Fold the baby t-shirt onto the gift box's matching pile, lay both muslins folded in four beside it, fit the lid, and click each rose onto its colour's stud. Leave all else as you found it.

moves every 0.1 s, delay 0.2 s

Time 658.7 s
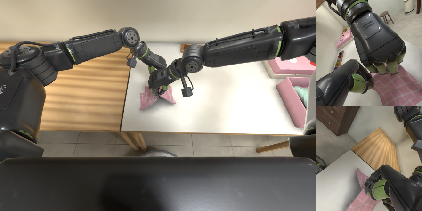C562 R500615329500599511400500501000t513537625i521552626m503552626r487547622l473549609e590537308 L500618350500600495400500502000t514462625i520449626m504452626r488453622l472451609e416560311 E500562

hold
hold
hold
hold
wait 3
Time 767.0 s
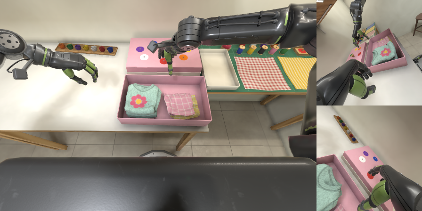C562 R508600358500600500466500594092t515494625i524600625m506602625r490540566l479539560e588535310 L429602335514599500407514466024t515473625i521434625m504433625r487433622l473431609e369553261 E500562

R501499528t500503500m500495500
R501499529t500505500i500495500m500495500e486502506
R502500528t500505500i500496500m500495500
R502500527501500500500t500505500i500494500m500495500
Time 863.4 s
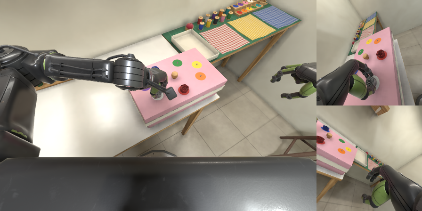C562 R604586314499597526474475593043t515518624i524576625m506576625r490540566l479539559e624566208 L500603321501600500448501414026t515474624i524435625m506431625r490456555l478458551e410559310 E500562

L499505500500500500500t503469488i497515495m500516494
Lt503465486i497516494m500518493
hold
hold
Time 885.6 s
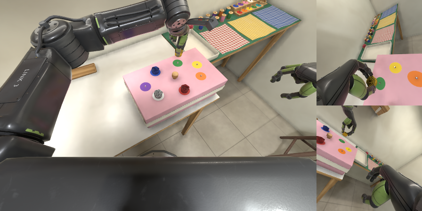C562 R604586314499597526474475593043t515518624i524576625m506576625r490540566l479539559e624566208 L525590366501600500467500406026t515474624i523433625m506432625r490457556l478458551e441550319 E500562

L522502498500503500500e523494499
L519503499500504500500e520491499
L516502499e517495498
L514504498e517501498
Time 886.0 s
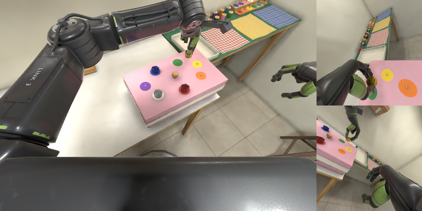C562 R604586314499597526474475593043t515518624i524576625m506576625r490540566l479539559e624566209 L535592365500600500462500408026t515474624i523433625m506432625r490457556l478458551e451549318 E500562

L513503498e513501497
L510504498
L508502498501501499500
L506502498
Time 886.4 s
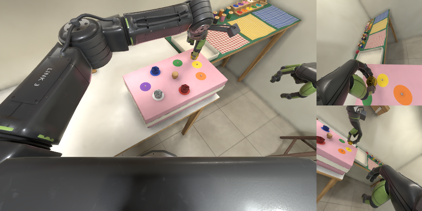C562 R604586314499597526474475593043t515518624i524576625m506576625r490540566l479539559e624566208 L542594365501600500460500408026t515474624i523433625m506432625r490457556l478458551e457548317 E500562

L504502499
L503501499500500500500
L503501499
L502501498
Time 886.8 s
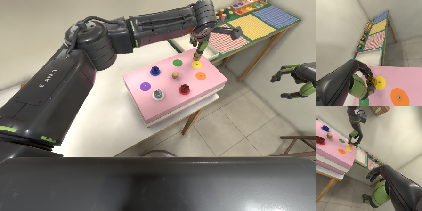C562 R604586314499597526474475593043t515518624i524576625m506576625r490540566l479539559e624566208 L545596365501600501460501409026t515474624i523433625m506432625r490457556l478458551e460549317 E500562

L501502498
L501501499
L501501499
hold
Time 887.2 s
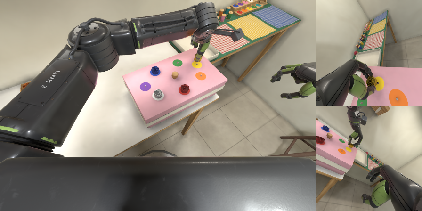C562 R604586314499597526474475593043t515518624i524576625m506576625r490540566l479539559e624566208 L546597365501600501460501409026t515474624i523433625m506432625r490457556l478458551e461550317 E500562

L500500498
L500500498
L500501499500501500500
hold
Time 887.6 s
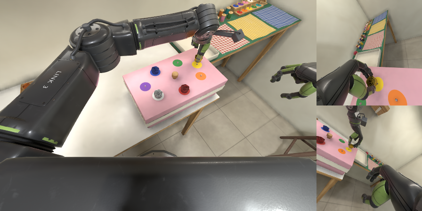C562 R604586314499597526474475593043t515518624i524576625m506576625r490540566l479539559e624566208 L547597364501600501460501409026t515474624i523433625m506432625r490457556l478458551e462550316 E500562

L499500499
hold
L499499498
hold
hold
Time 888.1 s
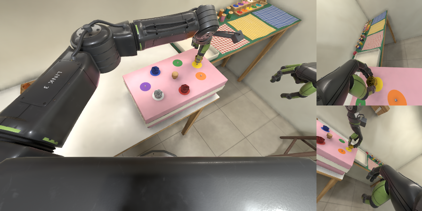C562 R604586314499597526474475593043t515518624i524576625m506576625r490540566l479539559e624566208 L547598365501600501459501409026t515474624i523433625m506432625r490457556l478458551e462551316 E500562

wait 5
L498501498
L498503498
L499505498
L499506498
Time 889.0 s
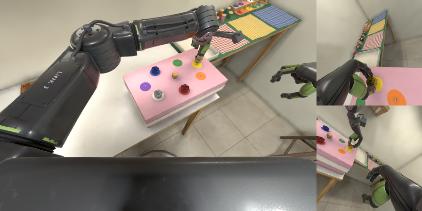C562 R604586314499597526474475593043t515518624i524576625m506576625r490540566l479539559e624566208 L547598364501600501459501409026t515474624i523433625m506432625r490457556l478458551e462551316 E500562

L499505498t504477490i499513496m499513495
L499503499t502489496
L499502499i499510497m500507498
Lt499513508i501498503m501491505r500503511l501503509
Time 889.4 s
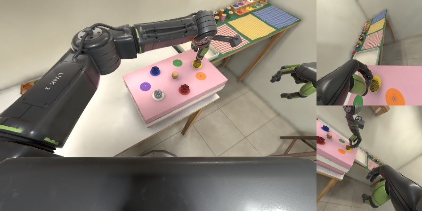C562 R604586314499597526474475593043t515518624i524576625m506576625r490540566l479539559e624566208 L547601364501600501459501409000t516450616i522443622m506445621r490457556l478458551e462552316 E500562

Lt499512507
Lt499509505i500501501
L499498499t499500502i500505500r500500502
Li500505500
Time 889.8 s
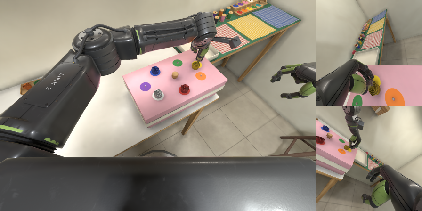C562 R604586314499597526474475593043t515518624i524576625m506576625r490540566l479539559e624566208 L547602364501600501459501409001t516457623i524442625m506440625r490460564l478461558e462553316 E500562

L499499499i500505500
L499501499t501491497i499504498m500506498r500500499
L499503499t503478490i497510495m500513495r500500497l500500498
L499504499t504470484i496514493m499516493l501500497
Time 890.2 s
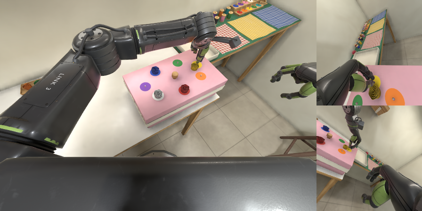C562 R604586314499597526474475593043t515518624i524576625m506576625r490540566l479539559e624566208 L547602364501600501459501409000t515458625i524447626m506437626r490460566l478461559e462553316 E500562

L499505499t503482491i497510496m499508497r500500497l501499497
L499505499t503492497i499506498m500503499r500500497l501499497
L499504499t501501500i500501500m500498501r500500497
L499504499t501503501i500501500m500497501r500500497l500500498
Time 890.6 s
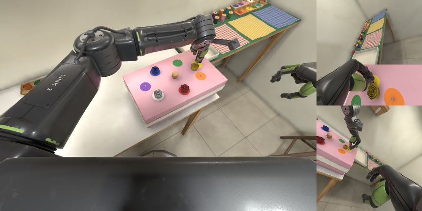C562 R604586314499597526474475593043t515518624i524576625m506576625r490540566l479539559e624566208 L547604364501600501459501409000t514451622i523448625m505444623r490460563l479461557e462554316 E500562

L499505499i500501500r500499497l500500498
L499504499t501498499i500503499m500501500r500499499l500500499
Lr500499501l500500501
L498505499i499503499r500500502l500500502
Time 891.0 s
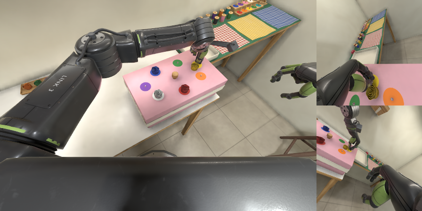C562 R604586314499597526474475593043t515518624i524576625m506576625r490540566l479539559e624566209 L547605364501600501459501409000t514453622i524447626m506442625r490460559l479460554e462555316 E500562

Lr500500502l500500502
Lr500500502l501500502
L499505500
Lt502499500
hold
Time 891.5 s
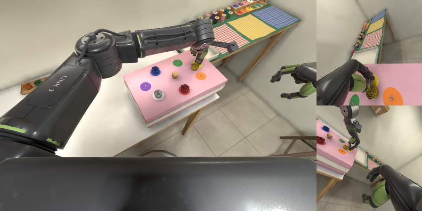C562 R604586314499597526474475593043t515518624i524576625m506576625r490540566l479539559e624566209 L547605364501600501459501409000t513452622i524447625m506442625r490459562l479460556e462555316 E500562

Li499503499
hold
L499499500500500500500
L499497500t502498500
L499495500t502499500
L498489499t502500501i499501500m501500500r500500499l500500499
L498484499500500500500
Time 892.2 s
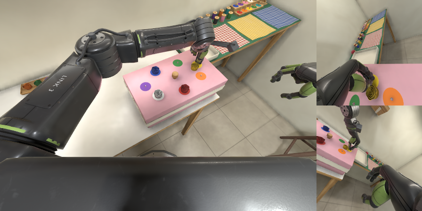C562 R604586314499597526474475593043t515518624i524576625m506576625r490540566l479539559e624566208 L547605364501600501459501409000t513453622i524448625m506442625r490459562l479460556e462555316 E500562

L498482498t502504501i500498500m500497500
L497485497t501514501i501490500m500491500r500500502l500500502
L496487495t501523501i501482501m500487500r500500503l500501503
L494490493t500522501i500484500m500488501
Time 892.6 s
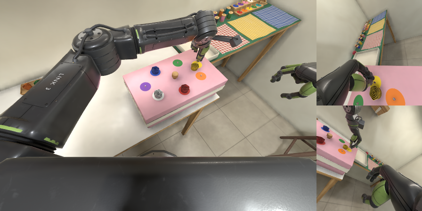C562 R604586314499597526474475593043t515518624i524576625m506576625r490540566l479539559e624566208 L547600364501600501459501409000t514454623i524447626m506442625r490459561l479460556e462552316 E500562

L493493491i499489499r500500502l500500502
L492496490t500506500m500497500r500500502l500500501
L492498491
L493500492
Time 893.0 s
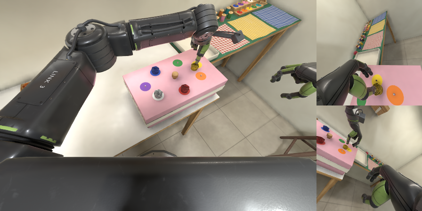C562 R604586314499597526474475593043t515518624i524576625m506576625r490540566l479539559e624566208 L545596361501600501459501409035t515478625i524429626m506428626r490459565l478461559e459551317 E500562

L495501494
L498501497
L499501499
hold
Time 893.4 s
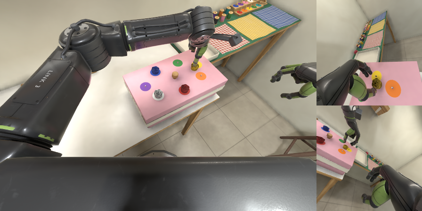C562 R604586314499597526474475593043t515518624i524576625m506576625r490540566l479539559e624566208 L542596358501600501459501409038t515480625i523427625m506427625r490459566l478461559e455551318 E500562

hold
hold
L500502498
L500506497
L500510497
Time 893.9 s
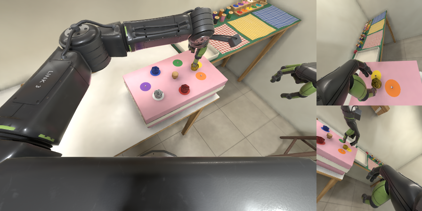C562 R604586314499597526474475593043t515518624i524576625m506576625r490540566l479539559e624566208 L542597358501600501459501409038t515480625i523427625m506427625r490459566l478461559e455551318 E500562

L499511498e503502500
L499511498e503503500
L499509499
L499508499
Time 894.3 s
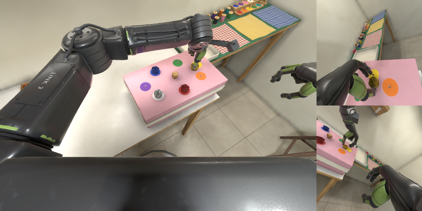C562 R604586314499597526474475593043t515518624i524576625m506576625r490540566l479539559e624566208 L543601358501600501459501409038t515480625i523427625m506427625r490459566l478461559e456553318 E500562

L499506499
hold
L499500499
hold
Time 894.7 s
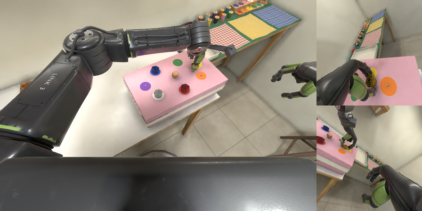C562 R604585314499597526474475593043t515518624i524576625m506576625r490540566l479539559e624566209 L543604358501600501459501409038t515480625i523427625m506427625r490459566l478461559e456554317 E500562

hold
Lt500493499i500503500m500505500
Lt500493500
Li500504500m500505500
Lt500501500i500504500m501500500
Lm500499500
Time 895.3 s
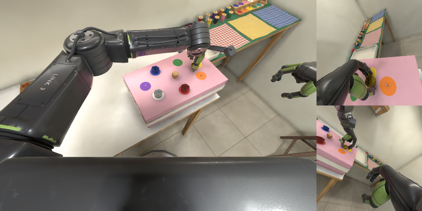C562 R604586314499597526474475593043t515518624i524576625m506576625r490540566l479539559e624566209 L543604358501600501459501409030t515475624i523429625m506430625r490459566l478461559e456555317 E500562

L499499499t501494499i500501500m500502499
Lt502483496i500504499m499508498r500500498l501500498
Lt502481496i499505499r500500497
Lt501482495i499508498m500509497l501499497
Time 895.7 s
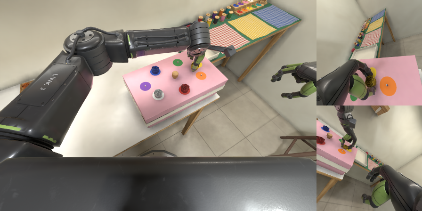C562 R604586314499597526474475593043t515518624i524576625m506576625r490540566l479539559e624566209 L543604358501600501459501409029t515476624i523432625m506430625r490459566l478461559e456555317 E500562

Lt501482494i499509497m500511496r500500497
Lt501481494i499511497m500512496r500500497l500500498
Lr500500497l500500498
Lt501480494m500512496r500500497l500500498
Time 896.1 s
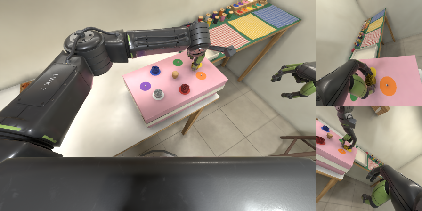C562 R604586314499597526474475593043t515518624i524576625m506576625r490540566l479539559e624566208 L543605358501600501459501409025t516471624i524432625m506431625r490459563l479460556e456555317 E500562

Ll500499498
Lt501478493r500499497l500499498
Lm499513496l500499498
Lt501477492i498511497l500499498
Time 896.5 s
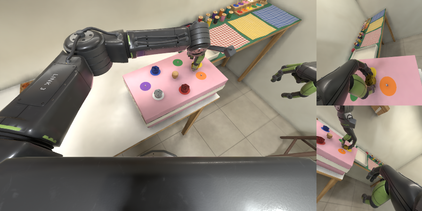C562 R604586314499597526474475593043t515518624i524576625m506576625r490540566l479539559e624566208 L543605358501600501459501409024t516472624i524433625m507432625r490459559l479459553e456555317 E500562

Lm499513495r499499499
Lt501476492m500513495r499499499
L499497499
L499494499t501475491i498512497m500514495r500499499
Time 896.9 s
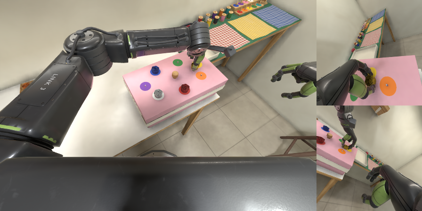C562 R604586314499597526474475593043t515518624i524576625m506576625r490540566l479539559e624566208 L543605358501600501459501409024t515471624i524433625m506432625r490458557l478458551e456555317 E500562

L499492500
L500491501t502474491
L502492503i499513496m500514494
L505494506
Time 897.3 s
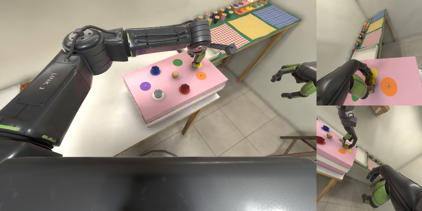C562 R604586314499597526474475593043t515518624i524576625m506576625r490540566l479539559e624566208 L543602358501600501459501409024t515471624i523433625m506432625r490457556l478458551e456554317 E500562

L506497509
L506499510
L505500508
L503500505
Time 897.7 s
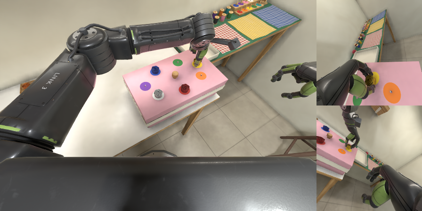C562 R604586314499597526474475593043t515518624i524576625m506576625r490540566l479539559e624566208 L545601361501600501459501409024t515472624i524433625m506432625r490457556l478458551e459553317 E500562

L501500502
hold
hold
L499501500
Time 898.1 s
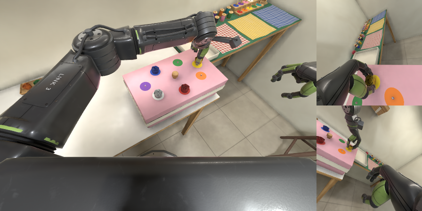C562 R604586314499597526474475593043t515518624i524576625m506576625r490540566l479539559e624566208 L547601363501600501459501409024t515472624i524433625m506432625r490457556l478458551e462553316 E500562

L500502501
L500502500
hold
L499500499
hold
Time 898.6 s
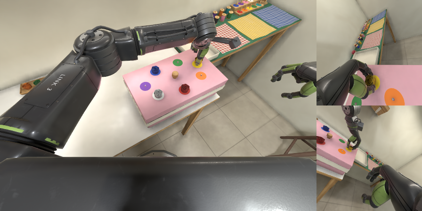C562 R604586314499597526474475593043t515518624i524576625m506576625r490540566l479539559e624566208 L547602364501600501459501409024t515472624i524433625m506432625r490457556l478458551e462554316 E500562

hold
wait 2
L498499498
L498500498
L498502498
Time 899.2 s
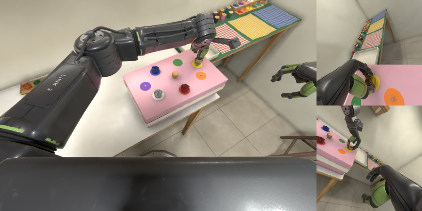C562 R604586314499597526474475593043t515518624i524576625m506576625r490540566l479539559e624566208 L547603364501600501459501409024t515472624i524433625m506432625r490457556l478458551e462554316 E500562

L499502499
L499502499
L499502499
L499502499
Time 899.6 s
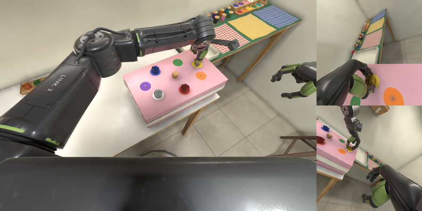C562 R604586314499597526474475593043t515518624i524576625m506576625r490540566l479539559e624566208 L547604364501600501459501409024t515472624i524433625m506432625r490457556l478458551e462555316 E500562

hold
L499499499
hold
hold
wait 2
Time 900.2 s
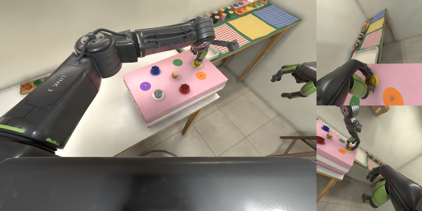C562 R604586314499597526474475593043t515518624i524576625m506576625r490540566l479539559e624566209 L547604364501600501459501409024t515472624i524433625m506432625r490457556l478458551e462555316 E500562

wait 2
L499500499
L499502499
L499503499
L498504499
hold
L499504499
L499504499
